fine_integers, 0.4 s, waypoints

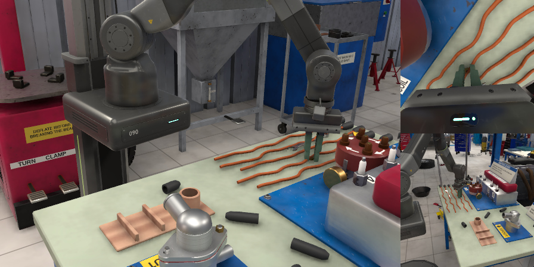R 499 243 13, 0 -1 -100, -78 -63 0, 12. Camera 1006 -579 465, -69 61 -39, 66 75 1
49895,24333,1343,28323,-13451,42,1165

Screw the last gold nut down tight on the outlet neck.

50509,21713,16591,28660,-12789,68,859
